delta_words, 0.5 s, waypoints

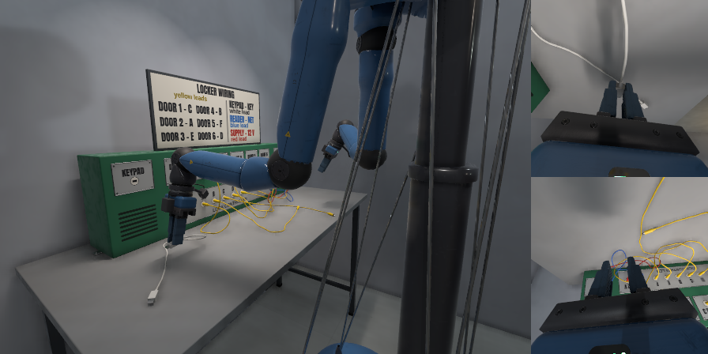R 277 170 1193, -42 88 21, -45 0 -89, 29. L -259 281 643, -14 97 -19, 75 -2 -66, 15. Base. Camera 1157, 0 17 99, 100 2 0

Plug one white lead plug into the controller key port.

R right 0 L left 10 up 14 away 94 tipaway 2 cw 39 tipleft 2 close 14 B500500500
